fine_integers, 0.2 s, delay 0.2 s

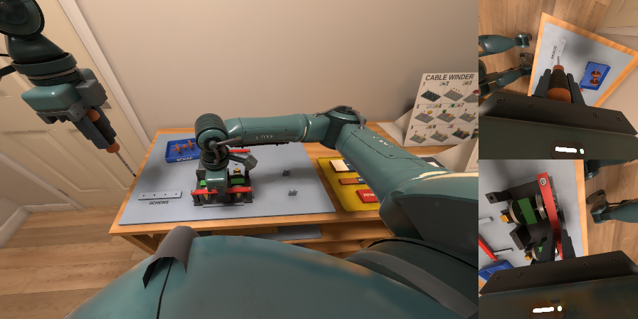R 370 -55 90, 0 -2 -100, -97 25 0, 13. L 455 169 277, 0 0 -100, 99 -16 0, 29. Base. Head -18 47. Camera 105 -25 498, 65 -21 -73, -31 -95 0
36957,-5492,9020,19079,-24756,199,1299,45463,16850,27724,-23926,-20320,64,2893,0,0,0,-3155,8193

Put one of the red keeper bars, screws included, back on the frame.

36975,-5502,8543,19076,-24762,187,0,45466,16861,27743,-23911,-20350,77,0,-22,-1,0,-3137,8191
